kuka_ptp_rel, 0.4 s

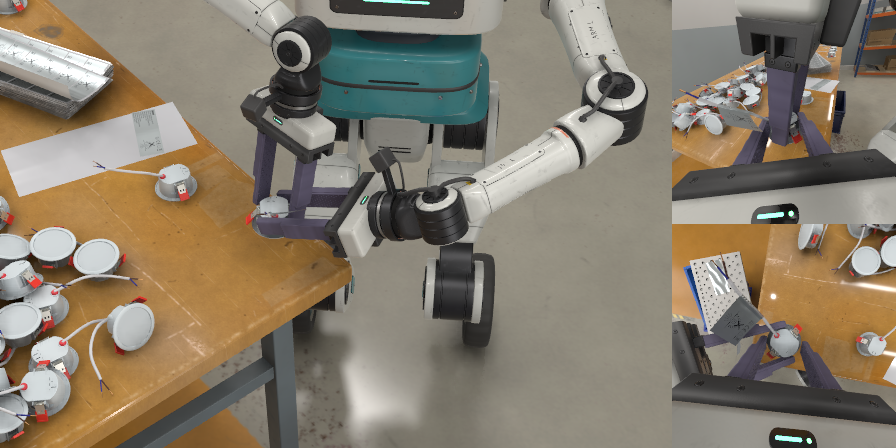R joints 130 25 -124 106 -69 73 -71, 458 -143 105, 16 -14 -98, -66 -75 0, 63. L joints 83 17 -94 70 -23 55 -86, 465 -143 103, -31 -89 -34, -95 32 0, 52. Torso joints 201. Camera 1572 64 1166, -71 -8 -70, -10 99 -1

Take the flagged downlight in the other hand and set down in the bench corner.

R: PTP_REL {A1 2.46, A2 0.32, A3 2.51, A4 -1.07, A5 2.91, A6 3.71, A7 -1.27}
L: PTP_REL {A1 -3.59, A2 -0.75, A3 -0.08, A4 -1.82, A5 -1.07, A6 -0.15, A7 -2.93}
L: GRIP(41.7)
